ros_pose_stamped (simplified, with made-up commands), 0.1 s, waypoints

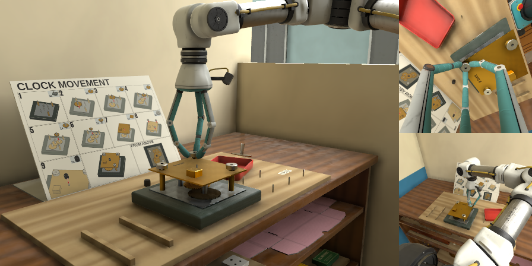R 610 -54 104, 0 0 -100, -43 90 0, 19, tips 0 -16 200, 14 9 200, -14 7 200. Base. Camera 31 577 320, 65 -73 -20, -75 -67 0
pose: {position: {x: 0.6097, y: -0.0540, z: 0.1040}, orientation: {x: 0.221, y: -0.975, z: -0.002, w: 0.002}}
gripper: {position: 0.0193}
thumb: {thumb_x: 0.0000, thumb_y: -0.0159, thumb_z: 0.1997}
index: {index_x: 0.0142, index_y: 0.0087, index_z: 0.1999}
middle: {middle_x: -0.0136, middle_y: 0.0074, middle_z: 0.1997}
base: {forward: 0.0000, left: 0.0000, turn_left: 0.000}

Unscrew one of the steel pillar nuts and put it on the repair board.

pose: {position: {x: 0.6092, y: -0.0534, z: 0.1049}, orientation: {x: 0.601, y: -0.799, z: -0.001, w: 0.000}}
gripper: {position: 0.0046}
thumb: {thumb_x: 0.0000, thumb_y: -0.0087, thumb_z: 0.1975}
index: {index_x: 0.0051, index_y: -0.0003, index_z: 0.1959}
middle: {middle_x: -0.0028, middle_y: 0.0064, middle_z: 0.1968}
base: {forward: 0.0000, left: 0.0005, turn_left: 0.000}
